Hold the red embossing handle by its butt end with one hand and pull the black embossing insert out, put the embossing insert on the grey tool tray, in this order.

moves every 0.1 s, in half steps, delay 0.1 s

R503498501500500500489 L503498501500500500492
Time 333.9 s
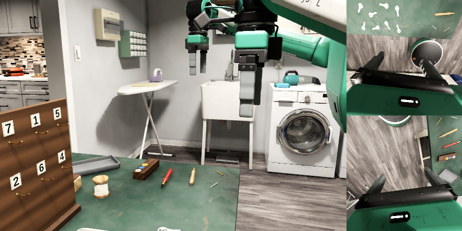C513 R524514500500600500461500408110e588473566 L536523370501600499539500592110e586508303

R498508488497508499500 L503508503507492502500
R491522467495520497489 L502522506516478505489
R483536447492530496500 L500530506523470507500
R476548432490538495489 L501534508526470508492
R472554427488544495500 L499534509526470508500
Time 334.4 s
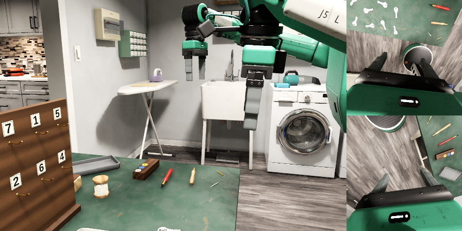C513 R520522489502600494442497419078e582478559 L536530371495599515520487597087e595515301

R473556425488546495489 L499532509526468508492e548552499
R474554426488544495500 L499530509526468508500e547558503
R471554425486544496489 L499530509526468508492
R471552425486546496500 L500530506525470506500
R471554423488546495489 L498532507527470506492
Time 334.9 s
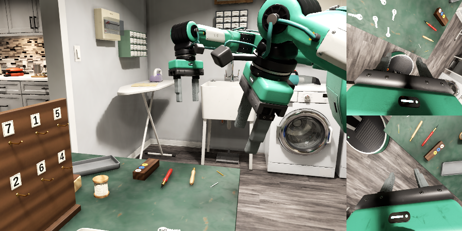C513 R511538468503598481413493452056e574488545 L535539373480592534492464593071e610530302

R471556423488544495500 L498532507526468508500
R469554424488544495489 L497530505526468508492
R470556428486546496500 L497530505526468508500
R473562431486546496493 L497530505526468508493
R478564444488542495500 L497528505526470508500
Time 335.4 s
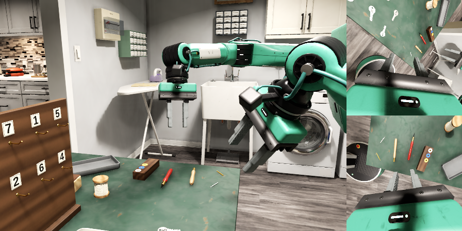C513 R503555447498595470400496494027e569499530 L533549374461579546469441575048e627546307

R482566458488540495500 L497530505526468508492e564548534
R490560476491534497500 L499528503525470506500
R496550493493526498500 L499526503523472507500
R500530500496516499500 L499518503516480505500
R503512503 L501506502507490502500
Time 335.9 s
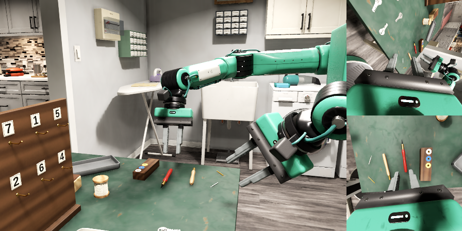C513 R499570440492593464403500522027e568508526 L532557375443566549457425550040e642558317

hold
hold
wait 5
L504498501
R503496503 L504496501
L504496501
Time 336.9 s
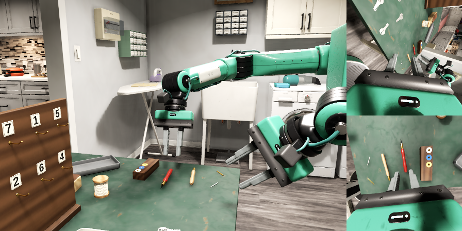C513 R500570440492593464403500523027e569508527 L532557375443566549456425549040e643558318

hold
hold
R504500499
R501516496
R495532491
R494538487
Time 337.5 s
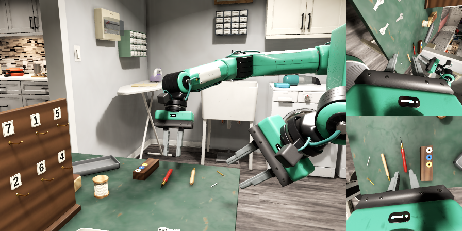C513 R499573440492593464403500523027e568511525 L533557375443566549456425549040e643558318

R497536484
R500528487
R500518494
R501508497
hold
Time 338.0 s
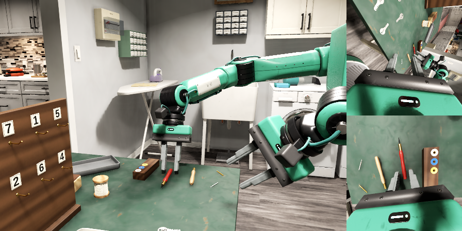C513 R498581437492593464403500523027e568515521 L532557375443566549456425549040e643558318

R503498501
R503498501498502501473
hold
R503498501501500502500
hold
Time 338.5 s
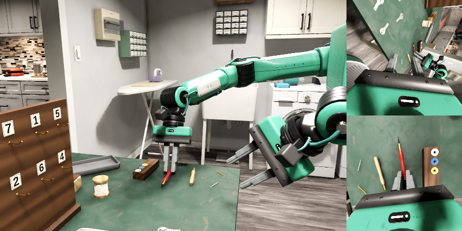C513 R498581437491593463403500523010e569515521 L532557375443566549456425549040e643558318

hold
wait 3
R503470501499500498500 L486494515500500500497
R504446499499502496500 L466490532
R504456499492510488500 L451486543500500500497
R505476496485516480500 L441482551500500500494
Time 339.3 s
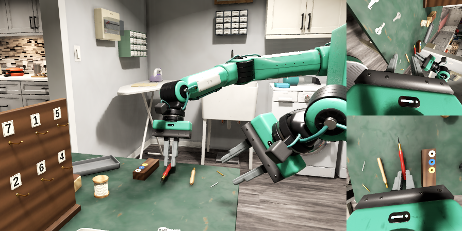C513 R498574436492592463403502525010e568512522 L527556379443566549456425549034e631557314

R505486496484520476500 L438480556
R506484494484520476500 L436480557501500502497
R509484495484520476500 L436482557e395446480
R508482493482522476500 L436484557500500500497e393434482
R506484494481522475500 L436490557e396428490
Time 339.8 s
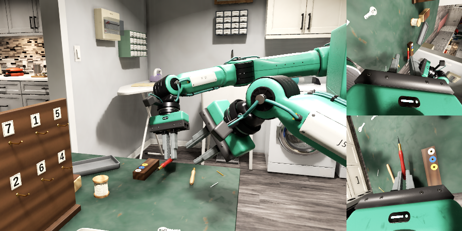C513 R499570435505586449413529541010e569516522 L508552394443565549456425549025e601544308

R506484494481520475500 L438496556501500502497e403418494
R506484492484520476500 L445508550e415414498
R506484492484520476500 L455516542e429420502
R506482492482520476500 L468520530500500500500e447446507
R506486494484520478500 L479522519e464486514
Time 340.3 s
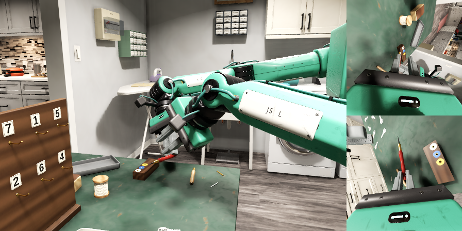C513 R500566432512574433433555549010e570521523 L492554408442565549457425550022e580523308

R505490496491512486500 L489512510e482504510
R504494499496504495500 L499502504
hold
hold
hold
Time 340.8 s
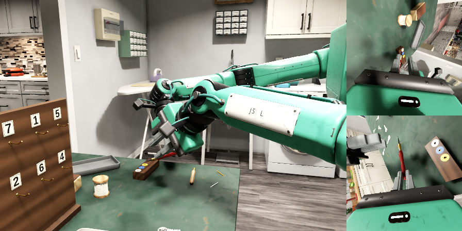C513 R500565431513568428442564550010e570522524 L490557410443565549457425550022e577523309

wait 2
L497512503
L490528508
L483530512
L484526516
L486520515
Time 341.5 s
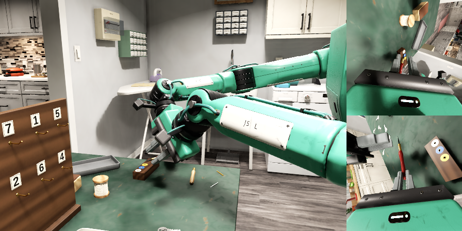C513 R500565431513568428442564550010e570522524 L486563412443566549456425549022e576533313

L491512511
L497504505
hold
L503498501
L503498501500500500478
